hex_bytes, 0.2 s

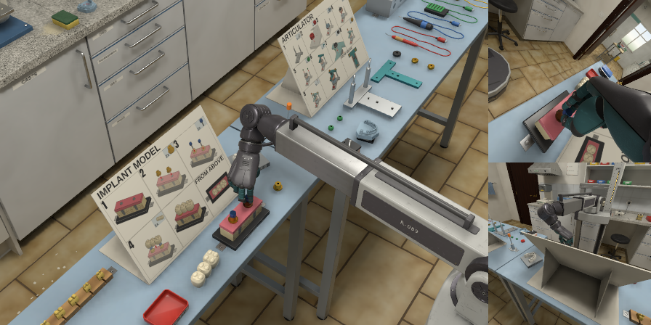R 4 1250 1090, -1 100 1, -29 1 -96, 8, tips 15 36 122, 24 58 122, 6 61 123, -8 28 64, -17 31 56. Base. Camera 2227, -1 71 70, 100 1 0

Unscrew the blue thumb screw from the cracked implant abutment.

7FF7FE7F57F57F7428FFF81A79083F80A83580E7FC84B829800800800800800800800800800
